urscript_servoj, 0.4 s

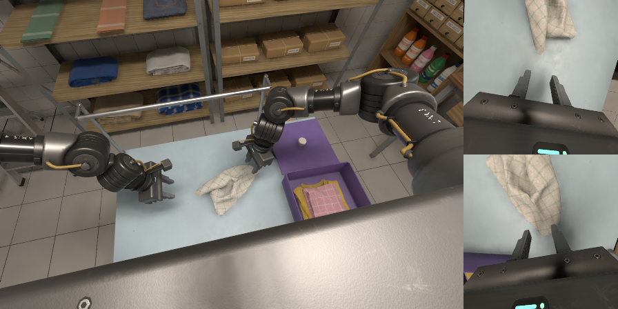R joints 66 29 -99 95 -62 -16 47, 449 -160 99, -4 18 -98, 97 24 0, 41. L joints 79 32 -123 116 -35 -23 67, 402 133 137, 8 -36 -93, -100 3 -9, 40. Torso joints 937. Base. Head -12 60. Camera 116 -14 796, 49 -10 -87, -21 -98 0
servoj([1.1521, 0.5103, -1.7269, 1.6644, -1.0846, -0.2723, 0.8226]) # right
rq_move(160) # right
servoj([1.3746, 0.5650, -2.1389, 2.0198, -0.6027, -0.4043, 1.1679]) # left
rq_move(163) # left
set_torso([0.937])
set_base([0.000, 0.000, 0.0000])
set_head([-0.2093, 1.0468])

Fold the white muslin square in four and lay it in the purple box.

servoj([1.1147, 0.5050, -1.6966, 1.7781, -1.1107, -0.3921, 1.1446]) # right
servoj([1.3970, 0.4764, -2.1563, 1.9324, -0.6549, -0.2851, 0.9689]) # left
set_base([0.000, 0.000, -0.0001])
set_head([-0.2115, 1.0458])
